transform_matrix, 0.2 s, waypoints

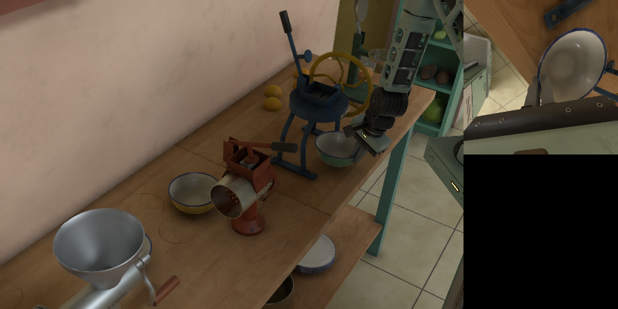R 285 -551 68, 14 -26 -96, 45 -84 29, 4. Camera 846 587 956, -14 -80 -59, -99 16 2
matrix: 0.881 0.452 0.143 0.285 0.474 -0.842 -0.257 -0.551 0.004 0.294 -0.956 0.068; gripper: 0.004

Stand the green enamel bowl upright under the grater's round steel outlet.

matrix: 0.912 0.392 0.124 0.292 0.411 -0.872 -0.265 -0.497 0.004 0.293 -0.956 0.080; gripper: 0.000
